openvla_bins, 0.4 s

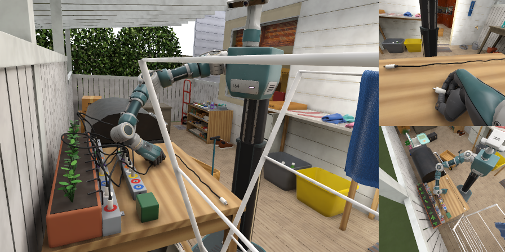R -158 162 1053, 0 71 70, 99 8 -8, 0, tips 18 36 105, 18 60 106, 7 44 72, -10 40 64, -21 40 58. Base. Camera 421, 6 -97 -25

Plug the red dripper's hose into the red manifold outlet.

128 128 128 128 128 128 0 128 129 127 128 127 127 128 128 125 128 128 126 128 128 126 128 128 128
